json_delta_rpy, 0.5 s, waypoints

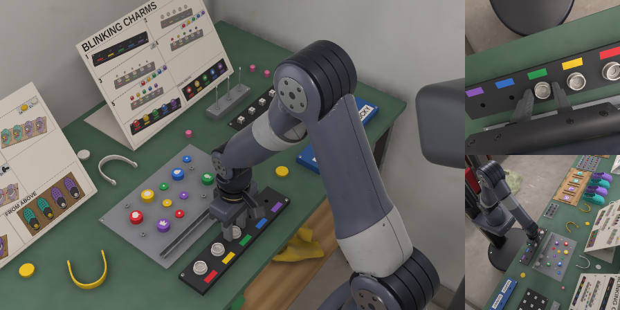R 435 -57 830, -2 0 -100, 0 100 0, 36. Base. Camera -52 570 1874, 43 -55 -71, -79 -62 0

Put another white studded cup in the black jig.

{"arm": {"position": {"x": 23.0, "y": -15.6, "z": 20.3}}, "base": {"forward": 0.0, "left": -0.3, "turn_left": 0.0}}
